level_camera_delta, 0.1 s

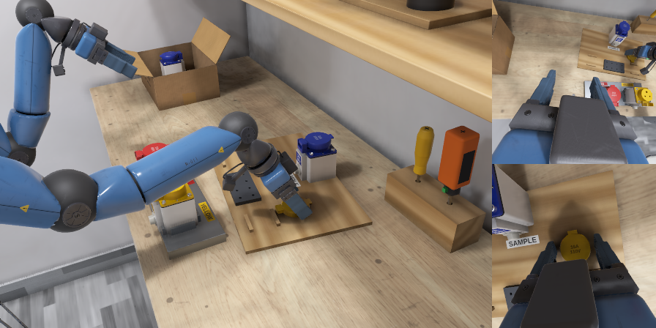R 69 584 761, 50 86 13, 25 0 -97, 74. L -305 353 1024, 74 65 20, 26 0 -96, 68. Base. Camera 614, -4 54 84, 100 7 0

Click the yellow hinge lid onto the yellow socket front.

R499503500500500500500 L500500500
